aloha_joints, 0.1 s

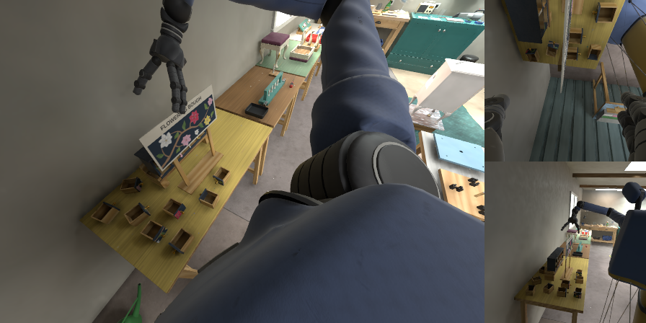R joints 111 61 -95 113 -65 44 -41, 656 -204 563, -15 64 -75, -95 -30 -7, 152, tips 0 -92 177, 15 90 178, -15 90 178. Torso joints 908. Base. Camera 110 -61 865, 43 -42 -80, -70 -71 0
[1.939, 1.059, -1.657, 1.971, -1.131, 0.762, -0.712, 1.00, 0.000, -0.092, 0.177, 0.015, 0.090, 0.178, -0.015, 0.090, 0.178, 0.908, 0.000, 0.000, 0.000]

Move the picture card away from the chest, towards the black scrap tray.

[2.004, 1.029, -1.730, 1.955, -1.162, 0.749, -0.732, 1.00, 0.000, -0.092, 0.177, 0.015, 0.090, 0.178, -0.015, 0.090, 0.178, 0.907, 0.000, 0.000, 0.000]
